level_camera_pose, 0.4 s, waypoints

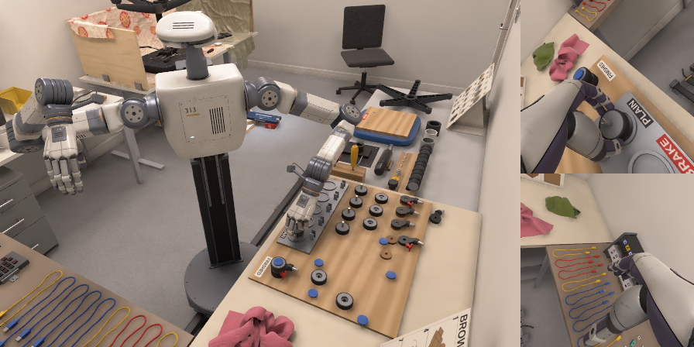R -503 543 788, 0 100 0, 25 0 -97, 96, tips 15 -12 123, 21 106 124, 4 106 125, -13 107 122, -28 104 102. L 78 899 927, 0 100 0, 63 0 78, 43, tips 15 -16 125, 24 -74 126, 6 -73 125, -10 -43 56, -22 -42 51. Base. Camera 959, -3 58 81, 100 5 0
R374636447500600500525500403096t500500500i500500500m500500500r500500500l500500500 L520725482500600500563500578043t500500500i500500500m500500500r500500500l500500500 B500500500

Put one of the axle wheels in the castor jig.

L519728481500600500562500578029t501484497i498508498m500507498l501501501
